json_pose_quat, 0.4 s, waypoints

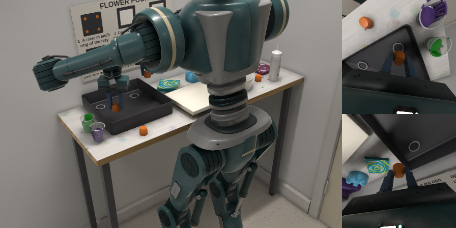R 500 -13 124, 37 -16 -92, 37 93 -1, 30. L 365 216 89, -2 2 -100, 64 76 0, 31. Base. Camera -763 720 758, 71 -48 -51, -57 -82 -3
{"right": {"position": [0.500, -0.013, 0.124], "rotation": [0.200, 0.182, 0.962, -0.045], "gripper": 0.030}, "left": {"position": [0.365, 0.216, 0.089], "rotation": [0.013, -0.343, -0.939, -0.007], "gripper": 0.031}, "base": [0.000, 0.000, 0.000]}

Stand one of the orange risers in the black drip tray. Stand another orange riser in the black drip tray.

{"right": {"position": [0.521, 0.050, 0.085], "rotation": [0.202, 0.183, 0.961, -0.043], "gripper": 0.026}, "left": {"position": [0.365, 0.216, 0.088], "gripper": 0.026}}
